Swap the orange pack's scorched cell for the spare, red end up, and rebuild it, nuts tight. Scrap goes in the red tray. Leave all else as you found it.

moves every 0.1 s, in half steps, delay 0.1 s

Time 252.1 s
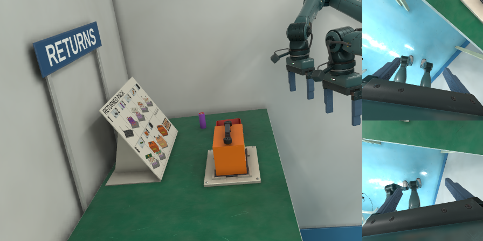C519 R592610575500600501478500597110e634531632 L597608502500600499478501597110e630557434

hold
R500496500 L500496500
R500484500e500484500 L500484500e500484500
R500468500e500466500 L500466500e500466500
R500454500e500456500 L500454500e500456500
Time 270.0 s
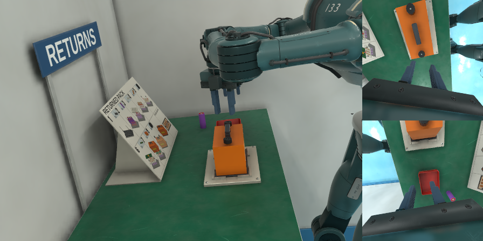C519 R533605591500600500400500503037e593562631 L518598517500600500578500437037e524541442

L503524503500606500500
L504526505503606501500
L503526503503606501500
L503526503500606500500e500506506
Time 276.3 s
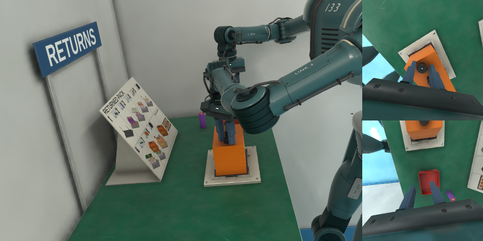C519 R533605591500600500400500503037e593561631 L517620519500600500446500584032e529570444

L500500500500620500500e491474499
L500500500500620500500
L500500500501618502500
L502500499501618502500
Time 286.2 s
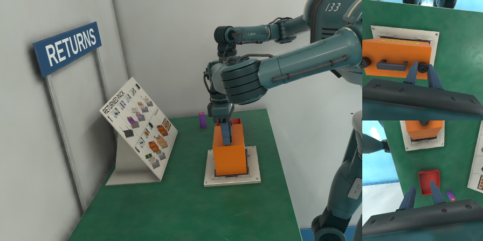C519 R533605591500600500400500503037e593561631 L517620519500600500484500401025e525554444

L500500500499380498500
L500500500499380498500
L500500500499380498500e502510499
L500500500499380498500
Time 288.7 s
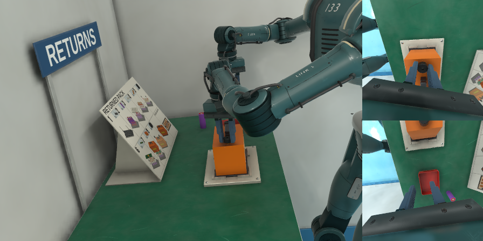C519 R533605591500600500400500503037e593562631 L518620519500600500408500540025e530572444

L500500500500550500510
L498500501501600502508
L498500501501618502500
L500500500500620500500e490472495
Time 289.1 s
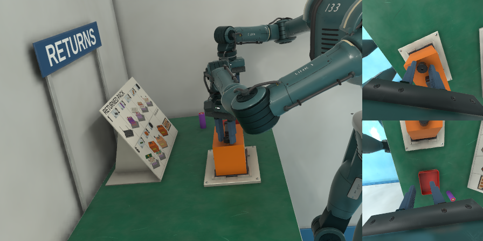C519 R533605591500600500400500503037e593561631 L517620519500600500437500578033e529571444

L502500499500620500500
L500500500500620500500
L500500500500620500500
L501500502501620502500
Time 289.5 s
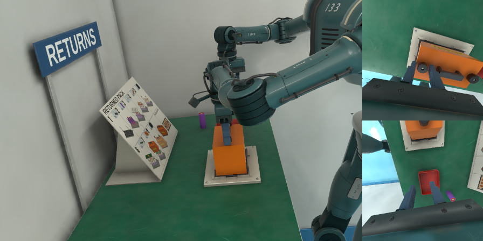C519 R533605591500600500400500503037e593561631 L517620519500600500521500598033e528566443

L502500499501620502500e493476498
L502500499500620500500
L500498500500618500500
L500500500500618500500
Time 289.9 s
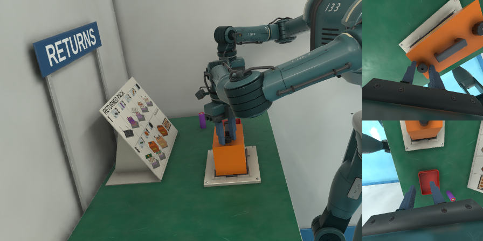C519 R533605591500600500400500503037e593561631 L518620519500600500590500544033e526561443

L500500500501620502500
L500500500501620502500e496482499
L500500500500618500500
L500500500500620500500
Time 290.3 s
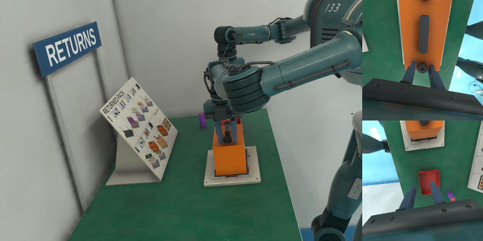C519 R533605591500600500400500503037e593562631 L517620519500600500591500458033e526558443

L500500500501620502500
L500500500501620502500e496480501
L500500500500620500500
L501500502500620500500
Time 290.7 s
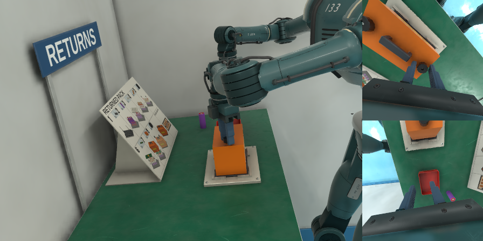C519 R533605590500600500400500503037e593562631 L517620519500600500524500403033e525555444

L500500500502620499500
L502500499502618499500
L500500500501618502500e498486501
L500500500501612502500
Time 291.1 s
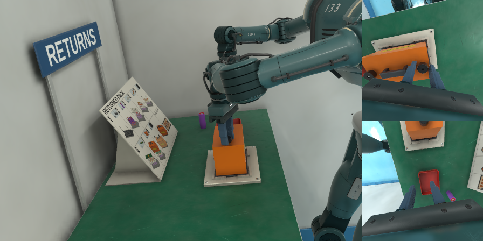C519 R533605590500600500400500503037e593562631 L518620519501600500439500421033e525554444

L500500500500570500500
L500500500500526500500
hold
hold
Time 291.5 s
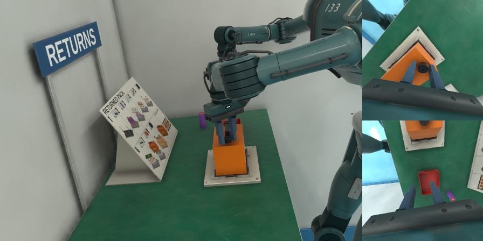C519 R533605591500600500400500503037e593561631 L517620519500600500411500454033e524552444

L500500500500498500484
hold
hold
hold
L503500501500492500500
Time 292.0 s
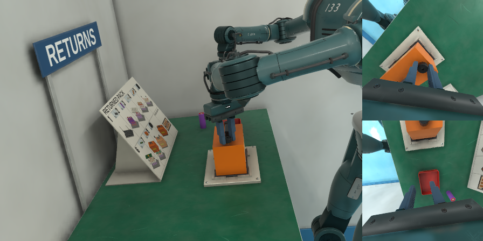C519 R533605591500600500400500503037e593561631 L517620519500600500412500453025e524552444

L503500501500450500500
L501500502499406498500
L500500500499386498500e501506497
L500500500500380500500
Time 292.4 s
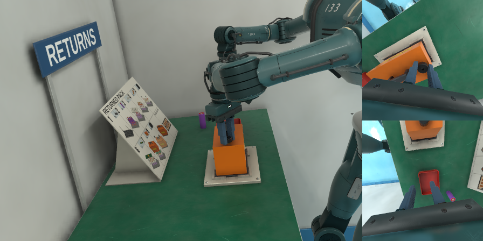C519 R533605590500600500400500503037e593562631 L517620519500600500434500425025e525553444

L500500500500380500500
L500500500499380498500
L500500500499380498500e501508497
L500500500499380498500
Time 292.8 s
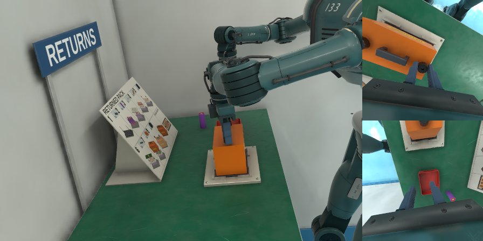C519 R533605591500600500400500503037e593561631 L517620519500600500517500401025e525555444

L500500500499380498500
L500500500499382498500
L500500500499382498500e502508499
L500500500499380498500
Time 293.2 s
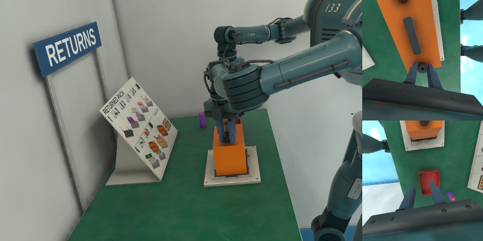C519 R533605591500600500400500503037e593562631 L517620519500600500588500452025e525558443

L500498500499380498500
L500498500501380497500
L500498500501380497500
L498498501501380497500e504516501
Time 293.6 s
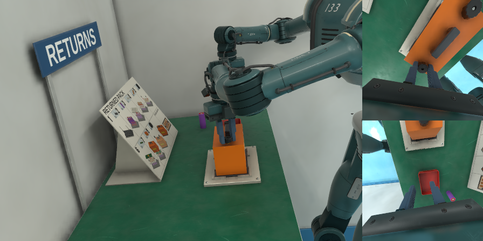C519 R533605591500600500400500503037e593562631 L518620519499600500592501538025e526561443

L498498501501380497500
L500498500501380497500
L500498500501380497500e504516501
L500498500501380497500
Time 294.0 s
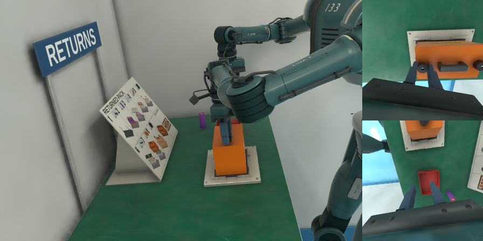C519 R533605591500600500400500503037e593561631 L517620519500600500528500596025e527565443

L500498500502382499500
L498498501500380500500
L498498501502380499500e507518502
L498498501502388499500
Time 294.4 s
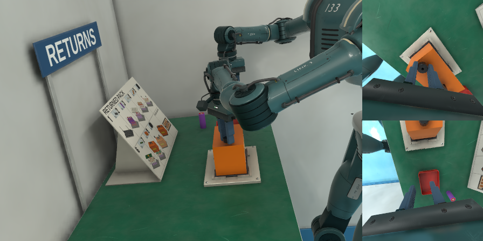C519 R533605591500600500400500503037e593562631 L518620519500600500452500588025e529569444

L498498501500430500500
L498498501500474500500
hold
hold
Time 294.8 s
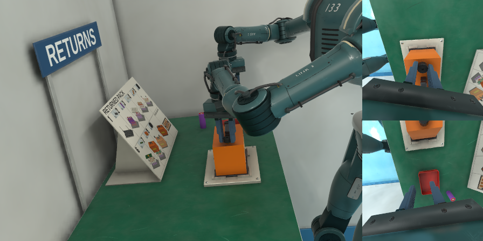C519 R533605591500600500400500503037e593562631 L518620519500600500408500540025e530572444

L500498500500552500510
L500498500501602502508
L500500500500620500500e490472495
L502502499500620500500
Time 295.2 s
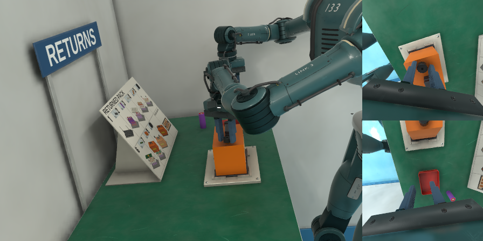C519 R533605591500600500400500503037e593562631 L517620519500600500428500570033e529570444

L500500500500620500500
L500500500500620500500
L500500500500618500500e493478498
L500500500501620502500
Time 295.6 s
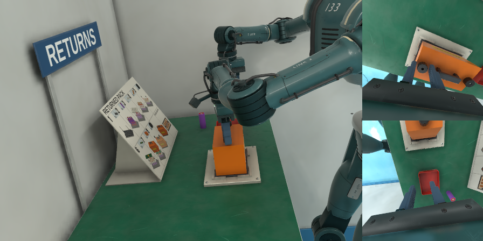C519 R533605591500600500400500503037e593561631 L517620519500600500510500599033e528566443

L500500500501620502500
L502500499500620500500
L500500500500618500500e494480502
L500500500500618500500
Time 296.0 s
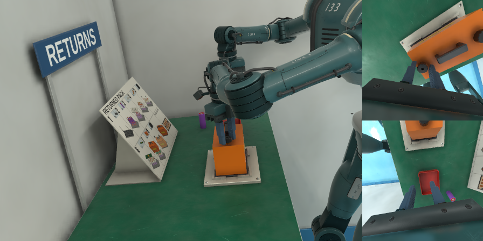C519 R533605591500600500400500503037e593561631 L517620519500600500584500554033e526562443

L500500500501620502500
L502500499501620502500
L500500500501620502500e496482501
L500500500500618500500
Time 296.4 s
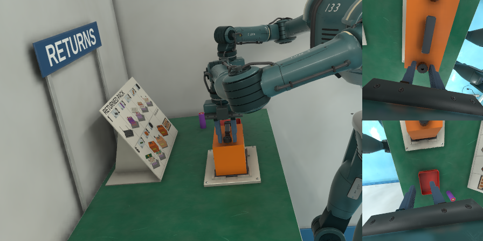C519 R533605591500600500400500503037e593561631 L517620519500600500598500479033e526558443

L500500500500618500500
L500500500501620502500
L500500500501620502500e497484503
L500500500500620500500
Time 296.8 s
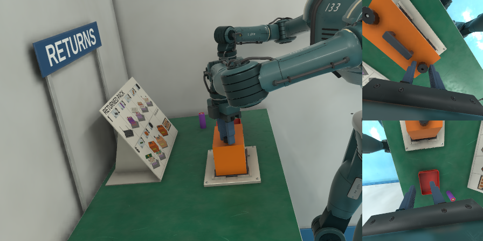C519 R533605591500600500400500503037e593561631 L517620519500600500535500406033e525555443

L501500502500620500500
L503500501502618499500
L500500500503618501500e498488501
L499500498501612502500
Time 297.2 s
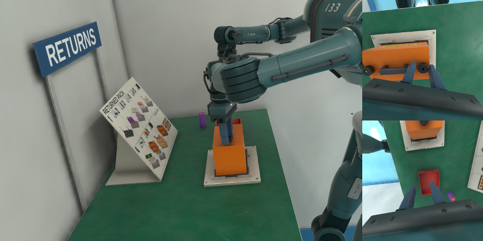C519 R533605591500600500400500503037e593561631 L518620519500600500448500415033e525553444

L500500500501570502500
L501500502500524500500
L500500500
hold
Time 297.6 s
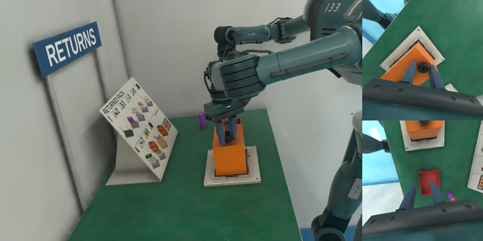C519 R533605591500600500400500503037e593561631 L517620519500600500412500453033e524552444

L500500500500500500484
hold
hold
hold
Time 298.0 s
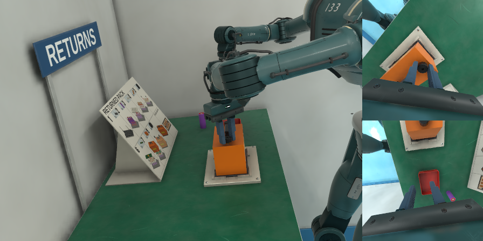C519 R533605591500600500400500503037e593561631 L517620519500600500412500453025e524551444

L502500499500492500500
L502500499500452500500
L500500500499408498490
L500500500499388498500e501506502
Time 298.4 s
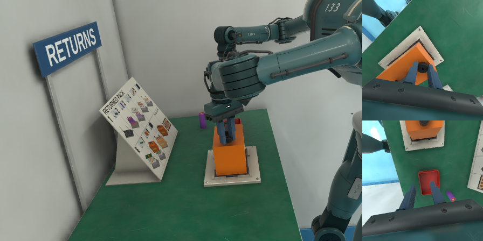C519 R533605591500600500400500503037e593561631 L517620519500600500420500440025e524552444

L500500500499384498500
L500500500499386498500
L500500500499384498500
L500500500499384498500e501506497
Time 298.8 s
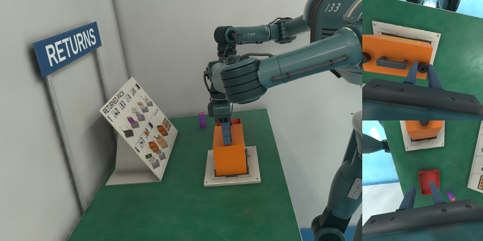C519 R533605591500600500400500503037e593561631 L517620519500600500491500400024e525554444

L500500500499384498500
L500500500499384498500
L500500500499384498500
L500498500499384498500
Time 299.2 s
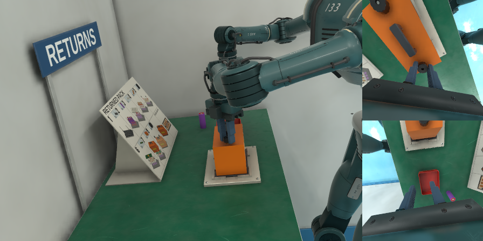C519 R533605591500600500400500503037e593561631 L517620519500600500571500429024e525556443

L500498500501384497500e502510499
L500498500501384497500
L500498500499384498500
L500498500499384498500
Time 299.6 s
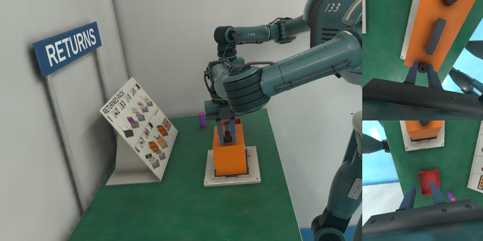C519 R533605591500600500400500503037e593561631 L517620519499600500600501508024e526559443

L500498500501384497500
L500498500501384497500e504514499
L498498501501384497500
L498498501501384497500
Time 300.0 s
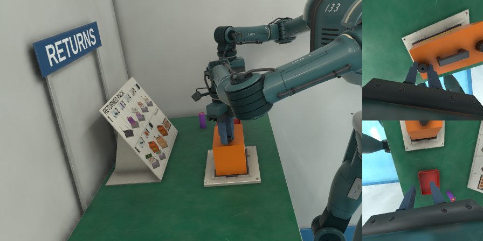C519 R533605591500600500400500503037e593561631 L518620519499600500558501581024e527563443

L498498501501384497500e506518498
L500498500502384499500
L500500500500384500500
L500502500500384500500e507518502
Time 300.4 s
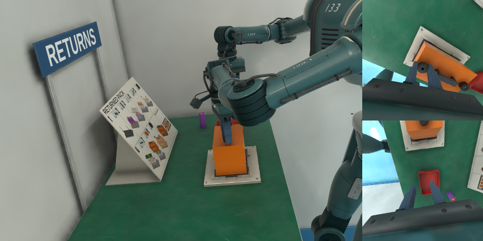C519 R533605591500600500400500503037e593562631 L517620519500600500486500599024e528567443

L500500500500384500500
L500500500500384500500
L498500501500394500500
L498500501500434500500e503508501
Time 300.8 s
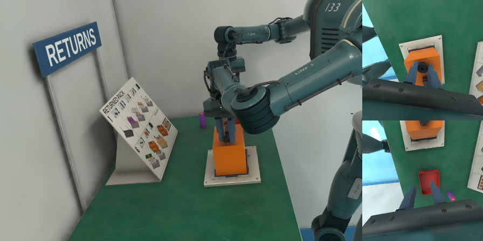C519 R533605591500600500400500503037e593561631 L518620519500600500415500553024e530571444

L498500501500476500500
hold
hold
L500498500
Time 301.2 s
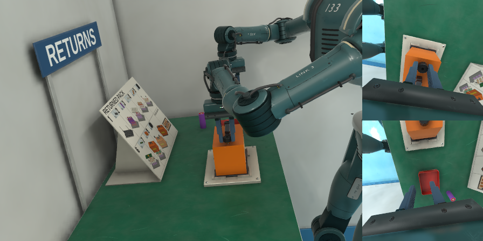C519 R533605591500600500400500503037e593562631 L518620519500600500401500515024e530573444

L500492500
L500490500
L500488500500500500500
L500488500
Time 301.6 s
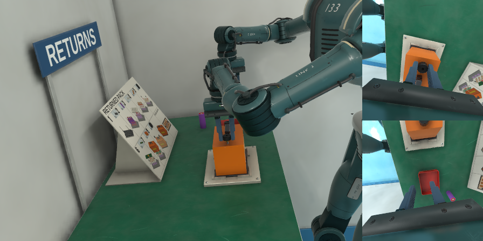C519 R533605591500600500400500503037e593562631 L518618519500600500401500515024e530572444

L500488500
L500492500
L500496500
hold
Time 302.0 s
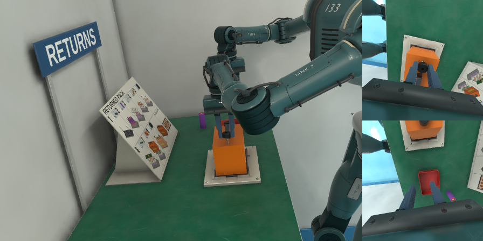C519 R533605591500600500400500503037e593562631 L517616519500600500401500515024e530571444

hold
L500486500
R499500496 L501472497500504500500
R496500482 L503466484500518500500
R489502463 L508470468500538500500
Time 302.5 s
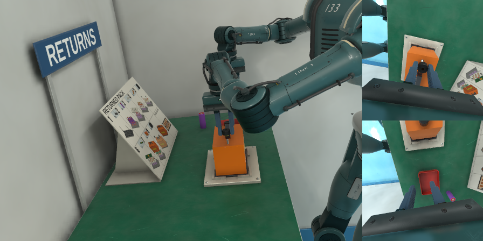C519 R532605590500600500400500503037e593562631 L518613519500600500401500516024e529570444

R482504434 L515492446500564500500
R475506409 L519520428500586500500
R471508398e418520452 L521544421500594500500e517502416
R468512397503500501500e418514446 L522556423498594501500e521500419
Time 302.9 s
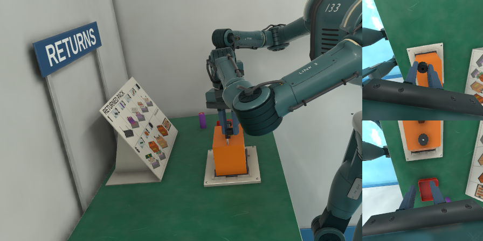C519 R530606580500600500400500503037e583567625 L520610510500600500413499550024e530568433

R470520400e424518440 L522562429498588501500
R475526409e439526439 L519568434499582498500
R485528446 L516574442500574500500
R496526482 L516578448500566500500
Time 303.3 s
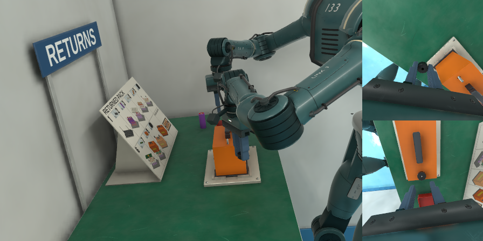C519 R522610556500600501400500503037e566571612 L525625492500600500471500596024e535569416

R500516500 L512580460500552500500
L507580472500536500500
R500502500 L504562486500518500500
L501540496500506500500
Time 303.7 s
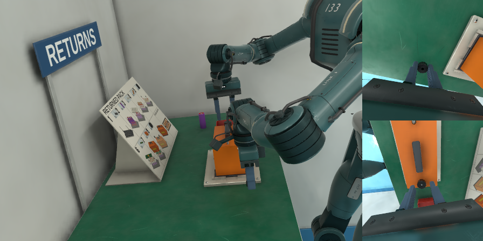C519 R522614553500600501400500503037e566573611 L527642483500600500510500599024e541574409

L500518500
hold
L500500500
hold
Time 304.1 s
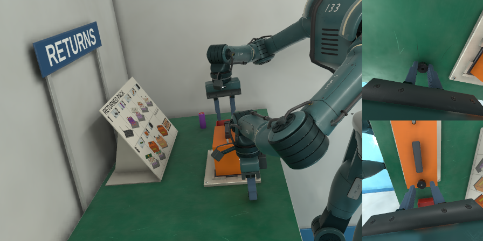C519 R522614553500600500400500503037e566573611 L528648482500600500513500599024e542576409

R500502500
R503514503500508500500 L500504500
R504526505500514500500 L500508500
R503530503500510500500 L500510500
R503528501 L500510500
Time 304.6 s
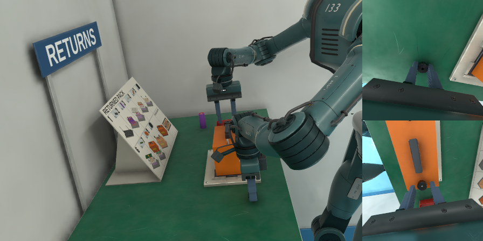C519 R522618554500600501400500509037e567575611 L528649482500600500513500599024e542576409

R500518500
hold
hold
hold
L500500500
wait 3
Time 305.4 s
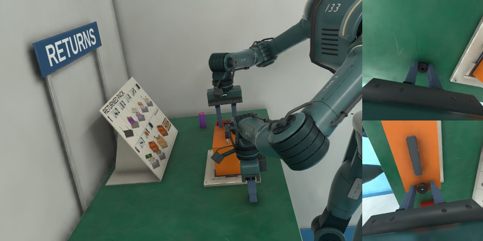C519 R523621554500600501400500510037e568576611 L528649482500600500513500599024e542576409

R500500500498500501478 L500500500500500500540
L500500500500500500540
R500500500500500500500 L500500500500500500540
L500500500500500500540
R500500500 L500500500500500500534
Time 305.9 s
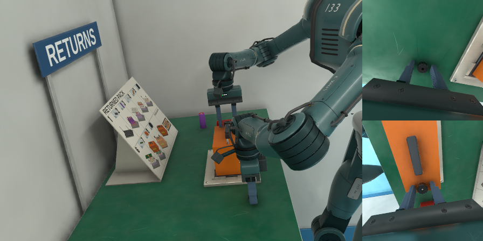C519 R523621554500600500400500510037e568576611 L528649482500600500513500599046e542576409

hold
hold
hold
hold
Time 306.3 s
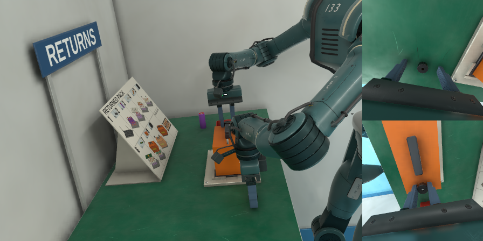C519 R523621554500600500400500510025e568576611 L528649482500600500513500599080e542576409

hold
R500500500500482500500 L500496500
R500500500500436500500 L500484500
R500500500500396500500 L500464500
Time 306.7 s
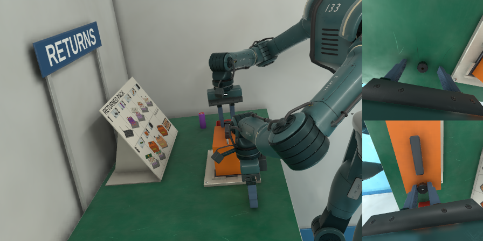C519 R523621554500600500400500499025e568576611 L528649482500600500513500599080e542576409

R500500500500382500500 L500436500
R498500501502380499500 L500416500
R498500501502380499500 L500410500
R498500501502382499500 L499420498
